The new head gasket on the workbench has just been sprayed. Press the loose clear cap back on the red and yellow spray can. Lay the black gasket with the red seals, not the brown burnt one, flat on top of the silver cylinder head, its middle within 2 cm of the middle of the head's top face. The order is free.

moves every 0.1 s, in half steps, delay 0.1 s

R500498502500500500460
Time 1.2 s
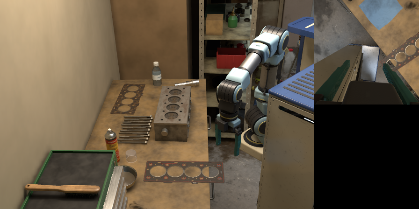C531 R553728537499600501436499577080e608649606

R495506510500498500460
R488520523500494500460
R476538542500490500466
R463552561500484500500
R456564574500478500500
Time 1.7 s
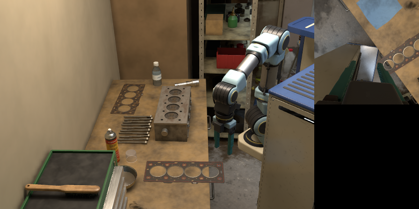C531 R549734543499600501432499573047e609649607

R451572583500472500500
R449576587500466500500
R449578587500464502500
R449576587500464502500
R449576587500464502500
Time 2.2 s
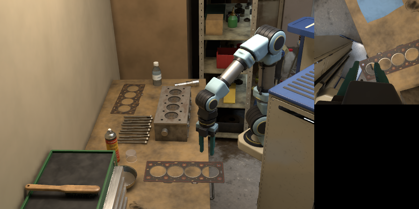C531 R535755565500600500413500550035e604649608

R449578587500464500500
R449578587500464500500
R449582583500468502500
R453584582500470502500
R458584572502476502500
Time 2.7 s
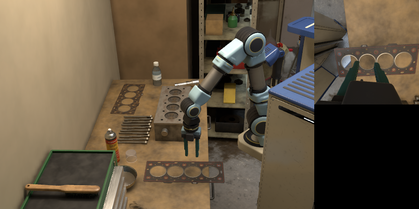C531 R521777588500600499402501521035e585651610

R466582559502482502500
R476570540500490502500
R488552523
R495530512
R498512502
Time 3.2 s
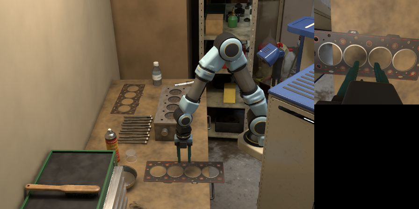C531 R514795600500600499400500509035e564657615

hold
hold
hold
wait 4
R500514502
R498532502
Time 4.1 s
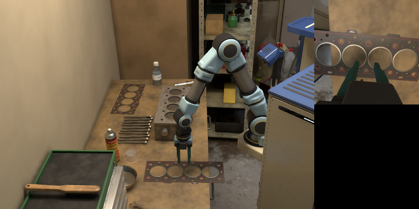C531 R514796600500600500400500509035e563658615

R498548502
R498554502500498500500
R500546502
R500534502
R500522500
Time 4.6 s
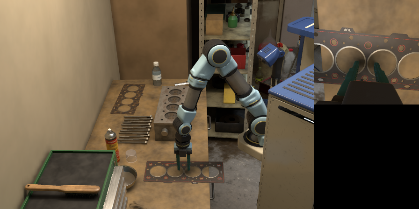C531 R514808600500600500400500508035e552664614

R502516500
hold
hold
R502512500500500500465
R502514500
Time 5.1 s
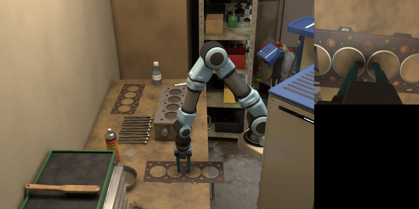C531 R513810600500600500400500508035e550665613

hold
hold
hold
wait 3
R500496500
R500478500
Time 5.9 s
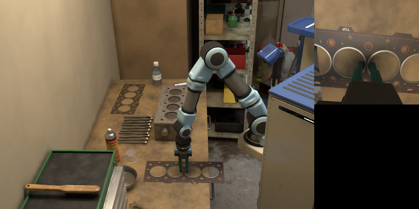C531 R514810600500600500400500508017e550665612

R500450500
R500430502
R502422504
R499422510500502500500
R498422520500510500500
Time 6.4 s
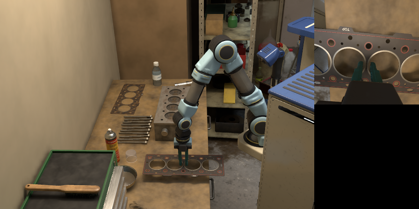C531 R514798601500600500400500508017e561659615

R499426528500518500500
R498432540500526500500
R497440550500528498500
R496452562500530498500
R495460568500534500500
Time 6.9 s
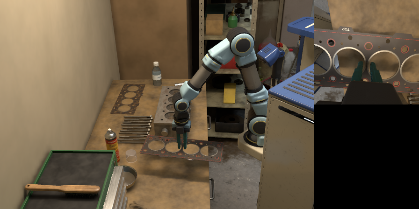C531 R513779609500600500403500526016e578653616

R496470572500536500500
R496476576502536500500
R494484578502538500500
R494490578500538500500
R496496580500540500500
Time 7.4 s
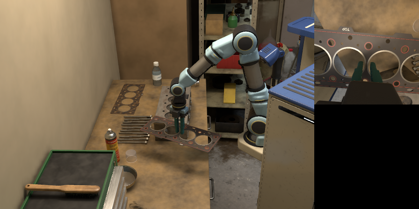C531 R511771629500600500417500556016e582652619

R496498580500540500500
R496498580500540500500
R496498580502540500500
R496498578502540500500
R496498578500540500500
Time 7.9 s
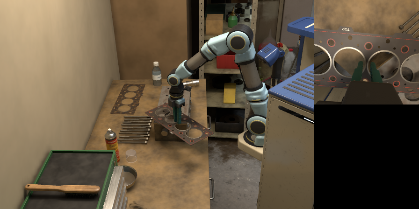C531 R510771651500600500444500583016e578653625

R496498580500540500500
R496498580500538500500
R494498578500536500500
R494500580502536500500
R496498580502534500500
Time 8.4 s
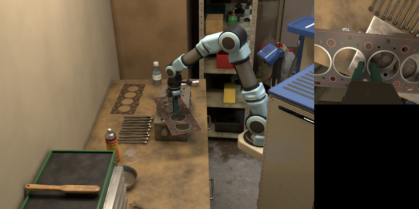C531 R508771672500600499477501597016e572657632

R496498578500532500500
R496498580500530500500
R496500580500526500500
R496502578500518500500
R496508576502512500500
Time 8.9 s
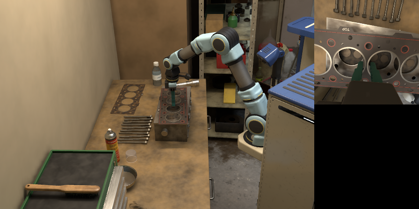C531 R507771693500600500506500600016e564662641

R497518570
R498528558500502502500
R498532536
R500532516
R500522504502500500500
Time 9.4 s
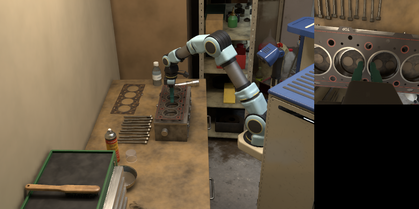C531 R506777710500600499512501599016e558669652

R502514500
R500506498
hold
hold
R502500498500500500540
R502496498500500500540
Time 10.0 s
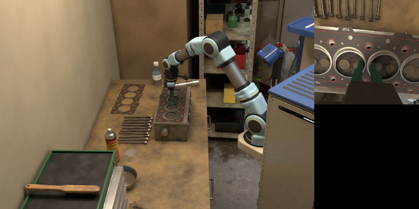C531 R506780710500600500512500599016e557670653

R502492498500500500540
R500486498500500500540
R498470496500500500540
R493454489500500500536
R478448461
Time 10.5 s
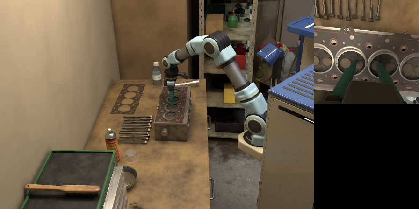C531 R506777710500600500512500599053e558669651

R461454432
R448474406500498504500
R440494397499498508500
R437506393501500512500
R437508391501500514500
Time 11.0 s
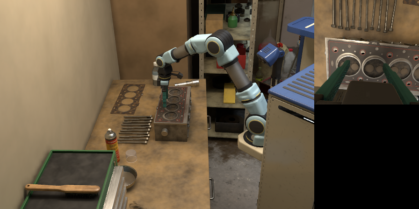C531 R495769691497600501511500599080e559664641

R437508391501498514500
R435508393502498516500
R435508393502498516500
R437508393502498516500
R435512395500498516500
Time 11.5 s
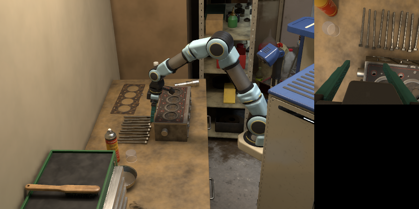C531 R477771662483599502510500599080e558662630

R434518397500498516500
R434530401500498516500
R438542405501500514500
R447554426501500510500
R457562449501500508500
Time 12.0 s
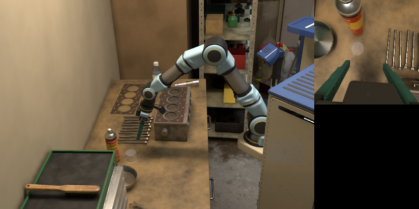C531 R460778634470595503509500600080e551665620

R472558475
R485544490
R494522499
R500506500
hold
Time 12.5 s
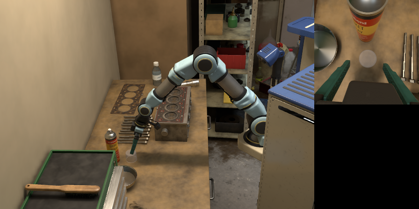C531 R452791627466594503509500600080e541672616

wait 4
R502498502
hold
hold
hold
R496518502500500500494
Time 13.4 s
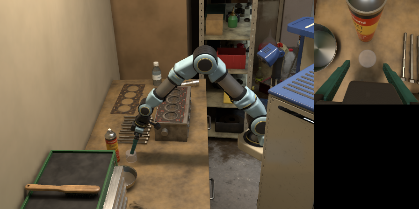C531 R453791627466594503509500600080e541672617

R487538505
R479558506
R475564505
R480558502
R486542503
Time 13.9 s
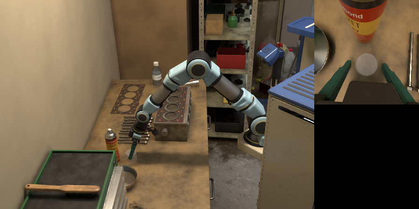C531 R449803628467594503509500600074e533679618

R494522501
hold
R500498500
hold
R500498500500500502460
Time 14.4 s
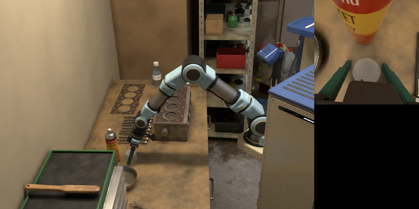C531 R447809628466594503509500600074e529683619

R500498500500500502460
R502498500500500500460
R502498500
hold
R500498500500500500460
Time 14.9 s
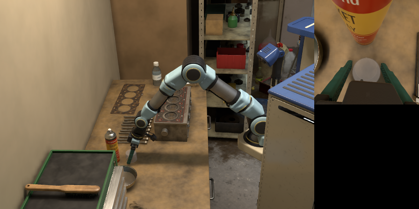C531 R446809628466594503509500600064e529683619

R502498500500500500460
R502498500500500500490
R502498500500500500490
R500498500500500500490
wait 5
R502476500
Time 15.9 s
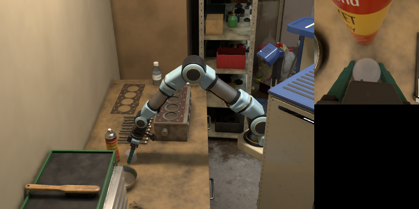C531 R446809628466594503509500600055e529683619

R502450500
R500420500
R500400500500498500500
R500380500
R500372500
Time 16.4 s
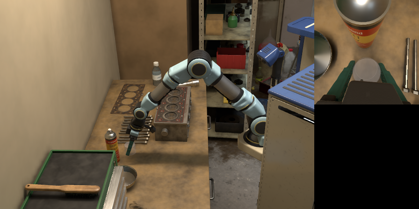C531 R446793628466594503508500600056e537675618

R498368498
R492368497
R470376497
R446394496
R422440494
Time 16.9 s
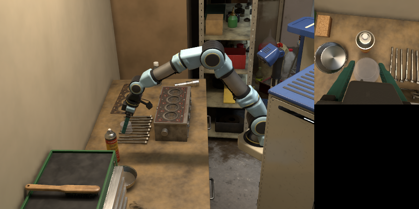C531 R444759628466594503508500600056e549666616

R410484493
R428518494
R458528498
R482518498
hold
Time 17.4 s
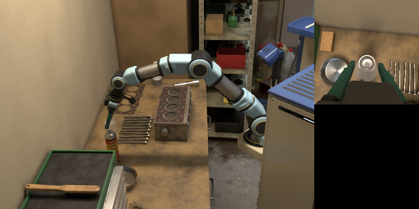C531 R426754627467594503509500600055e535677616

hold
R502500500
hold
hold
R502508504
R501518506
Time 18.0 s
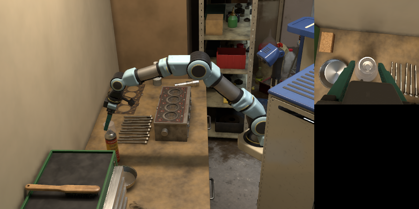C531 R425756626466594503508500600055e535677616

R499522508
R499518506
R502510504
hold
hold
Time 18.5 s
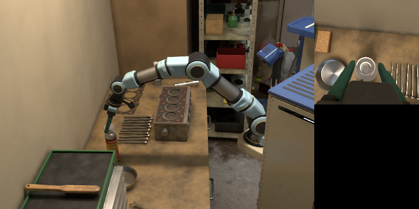C531 R425760628466594503508500600055e533679616

hold
R500502500
R500506498
R500508498
R502506500
R502508500
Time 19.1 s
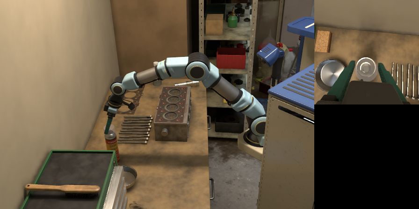C531 R425762628466594503508500600055e533679616

R502512500
R502514500
R502518500
hold
hold
R502508500498500498521
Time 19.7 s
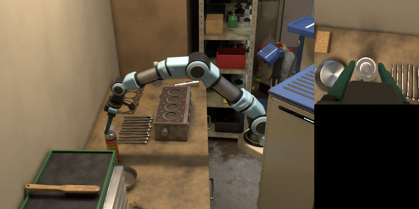C531 R425762628465594503508500600055e533679616

R502500500
hold
R502490500
R502482500
R502472500
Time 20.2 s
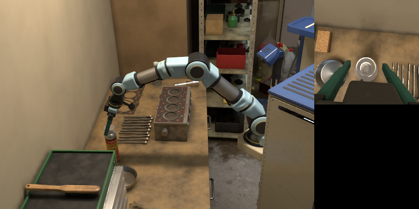C531 R425762628466594503508500600076e533679617

R502470500
R506474501
R504484500
hold
hold
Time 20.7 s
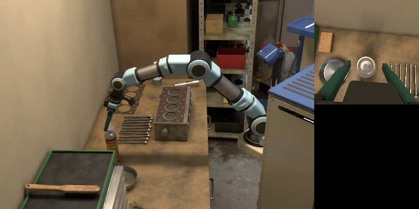C531 R425756628466594503508500600076e535677617

R502498500
R502498500500500500460
R502498500500500500460
R502498500500500500460
R502498500500500500460
R502498500500500500463
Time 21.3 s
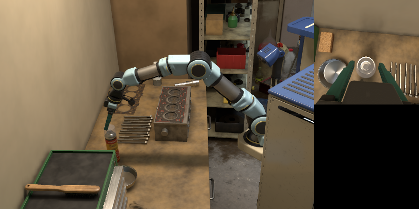C531 R425756628466594503508500600053e535677617

hold
hold
hold
hold
hold
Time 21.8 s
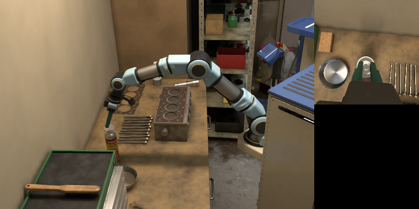C531 R425756628466594503508500600016e535677617

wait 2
R500502500
R500506500
R502508500
R502508500
R502508500
R502510500
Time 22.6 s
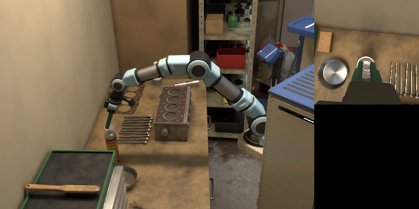C531 R425757628466594503508500600016e534678617

R502514500
R502518500
R502522498
R502526498
hold
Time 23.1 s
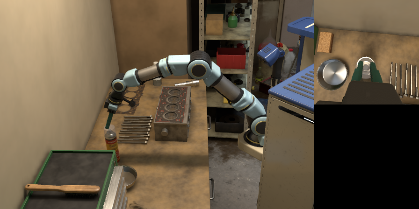C531 R425757628465594503508500600016e535677616

hold
R506506499500500498540
R514484497498500498540
R520450498498500498540
R524414499500500500540
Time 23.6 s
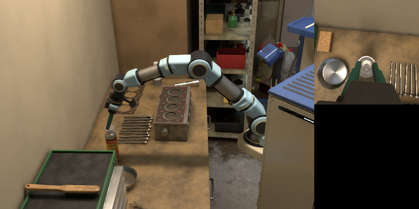C531 R426757627465594503509500600031e536676616

R524406499500500500540
R522410498
R518430498
R514450497
R508476499
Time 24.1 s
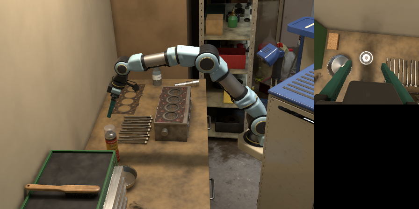C531 R432735627465594503509500600076e544670616

R502492500
hold
hold
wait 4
R500498498
hold
